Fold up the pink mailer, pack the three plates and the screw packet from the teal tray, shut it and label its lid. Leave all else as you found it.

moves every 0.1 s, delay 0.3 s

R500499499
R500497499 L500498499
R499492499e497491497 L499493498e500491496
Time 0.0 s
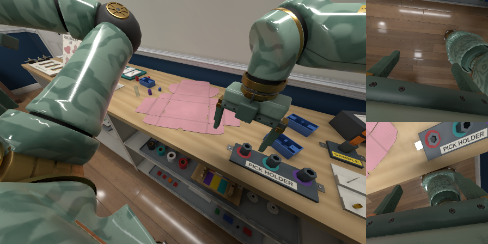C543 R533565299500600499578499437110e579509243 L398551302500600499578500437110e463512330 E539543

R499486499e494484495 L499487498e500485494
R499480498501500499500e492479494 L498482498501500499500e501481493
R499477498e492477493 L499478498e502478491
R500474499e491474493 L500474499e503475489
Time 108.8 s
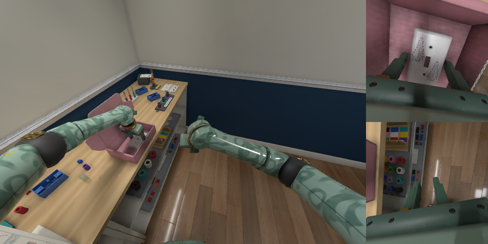C543 R504623334486588545599514504026e579590287 L430647363503599511596500472079e408569291 E498543

L496472462496495500500
L494488446495492501493
L492496437494491501500
L492498435494491500494
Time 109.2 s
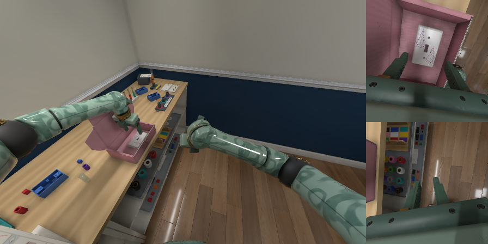C543 R504623334486588545599514504026e579590287 L429625359503599511597500474071e397556289 E498543

L492498435494491500500
L490498437493491500493
L484499443493491500500
L477499449493490500500
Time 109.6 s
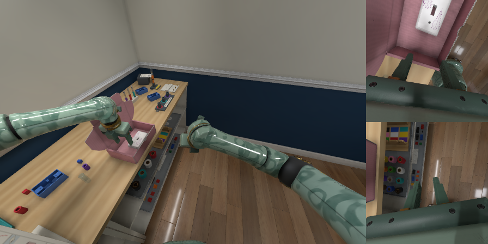C543 R504623334486588545599514504026e579590287 L427622334501600505599500486058e381551277 E498543

L468500458495485500500
L461500467497480500500
L452501476499477500500
L445501483499476500500
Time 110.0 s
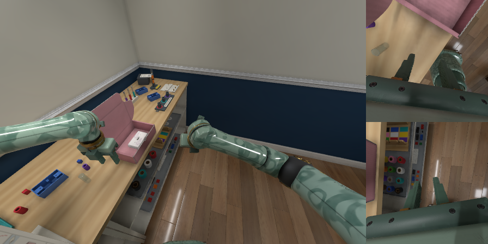C543 R504623334486588545599514504026e579590287 L420621309501600497600499500051e370549262 E498543

L441501488499476500500
L440502490500476501500
L442502492500476501500
L445503493500476500500
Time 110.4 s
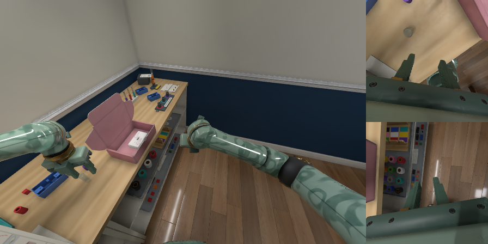C543 R504623334486588545599514504026e579590287 L399622298502600495594499533051e362547242 E498543

L442505493500478500500
L436507492500481501500
L436512488500484501500
L441515482500487501500
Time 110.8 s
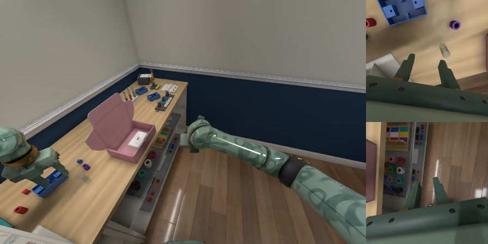C543 R504623334486588545599514504026e579590287 L374623294504600496576499565051e360545229 E498543

L454513471500490501500
L468508461500492501500
Re500499500 L477505453500492501500e502496467
L482504449500493500500e503498463
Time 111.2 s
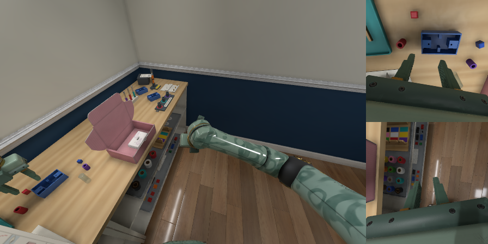C543 R504623334486588545599514504026e579590287 L347628288505600497557500582051e360545225 E498543

L483504445500494500500
L483503441500493500500
L483502440500493500500
L483502440500493500500e511496466
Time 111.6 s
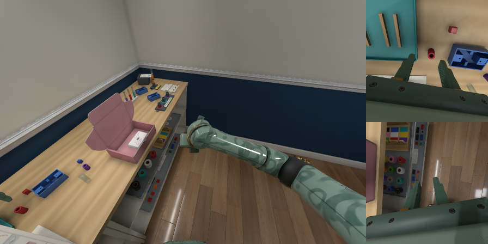C543 R504623335486588545599514504026e579590287 L335631269505600498546500589051e360544212 E498543

L483503439499493500500e513499467
L484503444500494501500
L490501465500496500500
L497500489
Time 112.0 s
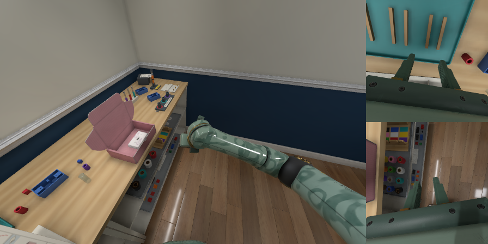C543 R504623334486588545599514504026e579590287 L328632243505600498537500593051e365541196 E498543

L500500500
hold
hold
B495502500
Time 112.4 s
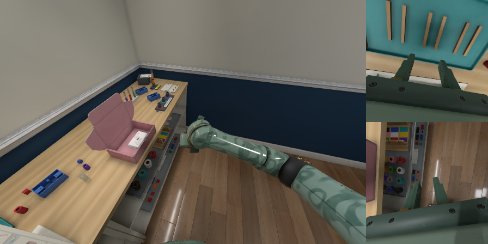C543 R504623335486588545599514504026e579590287 L323633227506600499531499595051e368541189 E498543

B485505500
B476509500
B468512500
B461514500
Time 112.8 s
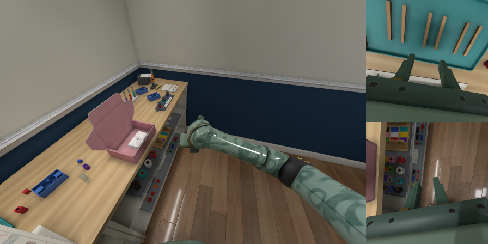C543 R504623334486588545599514504026e579590287 L323633227505600498531500595051e368540188 E498543

B457515500
B455516500
B456515501
B459514501
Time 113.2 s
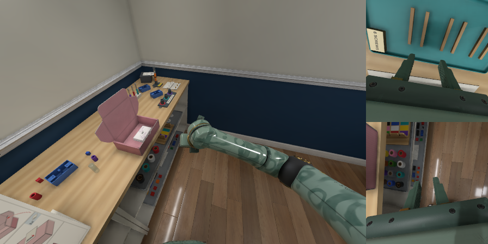C543 R504623334486588545599514504026e580590287 L324633227505600498531500595051e368540188 E498543

B465512500
B473510500
B482507500
B491503500
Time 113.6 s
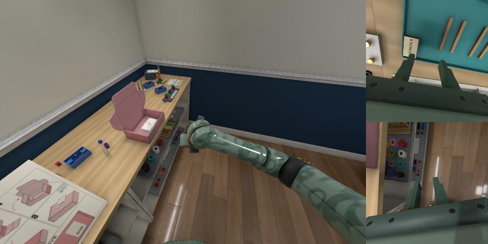C543 R504623335486588545599514504026e580590288 L324633228506600499531500595051e368541189 E498543

hold
hold
hold
hold
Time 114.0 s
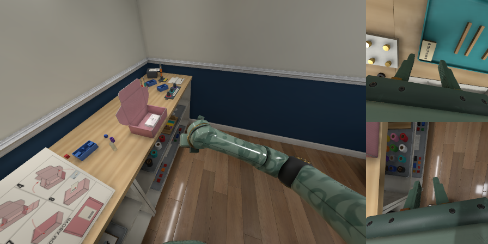C543 R504623335486588545599513504026e580590288 L324633228506600499531499595051e368541189 E498543

L500518498500500500466
L500534498500500500463
L500531499
L500521499
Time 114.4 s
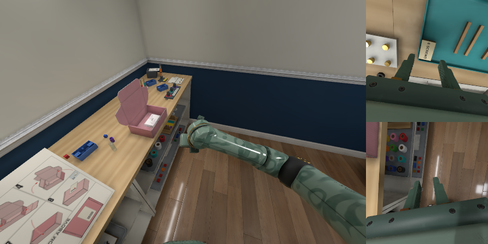C543 R504623334486588545599514504026e580590287 L324633227506600499531500595051e368541189 E498543

L500510499
hold
hold
hold
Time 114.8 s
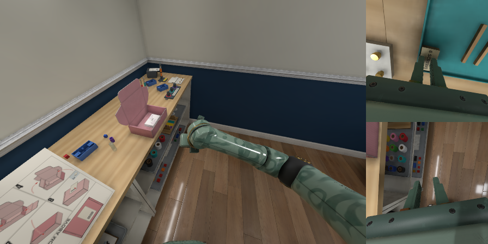C543 R504623334486588545599514504026e580590287 L324646227506600498531500595014e366545194 E498543

L501502503
L502501507
L503501512
L504501514
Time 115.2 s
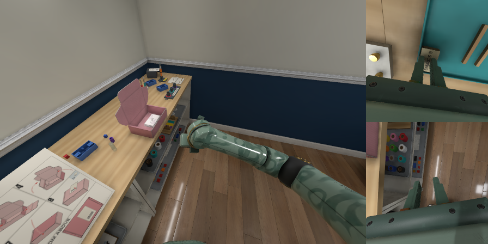C543 R504623334486588545599514504026e579590287 L323646227505600498531500595014e365546194 E498543

L504501514e498503505
L503500511e499503503
L501494507
L500487502501500500536
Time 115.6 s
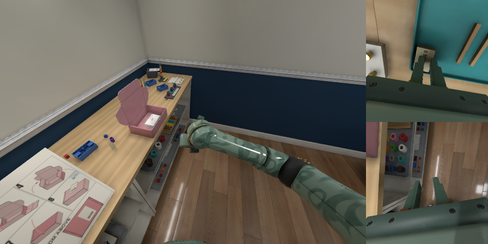C543 R504623334486588545599514504026e579590287 L324646231505600498531500595014e364545196 E498543

L499479498
L499476497500500500500
L499484498
hold
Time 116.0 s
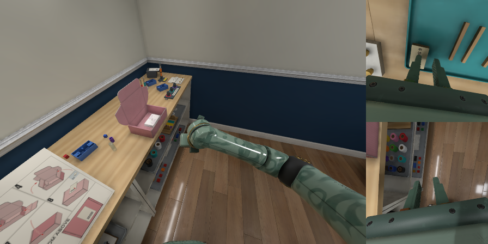C543 R504623334486588545599514504026e580590287 L325642233505600499531500595040e365544195 E498543

hold
hold
hold
hold
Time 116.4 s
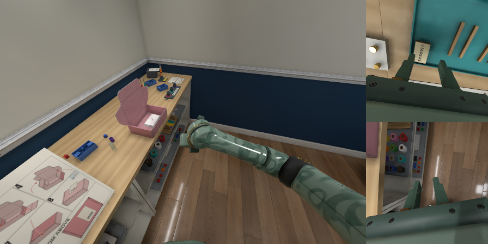C543 R504623334486588545599514504026e579590287 L324636232505600499531500595050e366542192 E498543

hold
hold
L501500500
hold
L500500500
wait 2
L501513494
L501525489500501500500e499512502
L500524492
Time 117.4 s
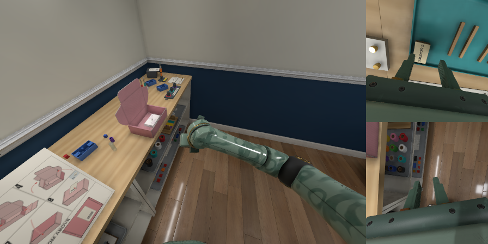C543 R504623334486588545599514504026e579590287 L324637233505600499531500595050e366542193 E498543

L500516497
L500508499
hold
L501503503
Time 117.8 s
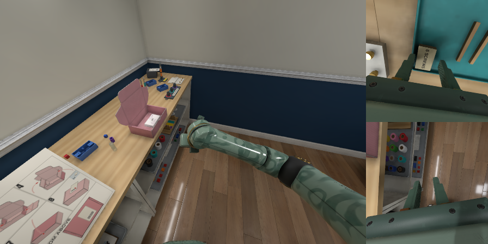C543 R504623335486588545599514504026e580590287 L325646230506600499532500595050e365546194 E498543

L502503506
L503503509
L504502511
L504502509
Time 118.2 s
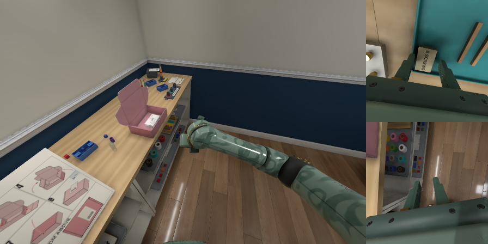C543 R504623335486588545599514504026e579590287 L324647230505600497532501595051e365546196 E498543

hold
hold
L501498501
L501494500501500499480
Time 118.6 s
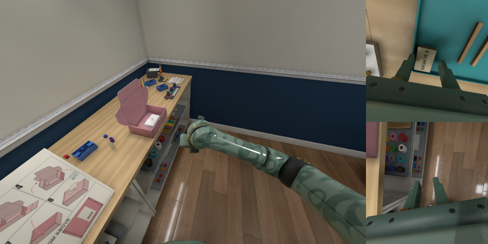C543 R504623334486588545599514504026e579590287 L325646233505600497532501595050e364546197 E498543

L499493497
L499496494500500500463
L499499496
L500502499
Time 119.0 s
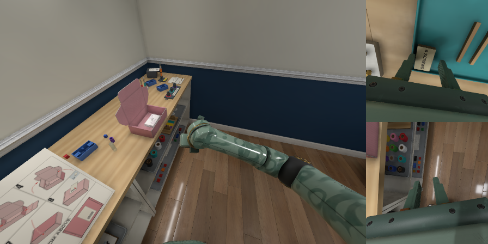C543 R504623334486588545599514504026e580590287 L326645233505600498532500595050e365546196 E498543

L500504500
L500505499
L500504499
hold
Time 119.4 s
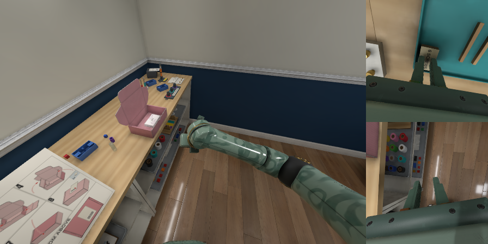C543 R504623334486588545599514504026e580590287 L325645232505600498532500595013e365545195 E498543

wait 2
L501502503
L501502506
L502502509
L502502510
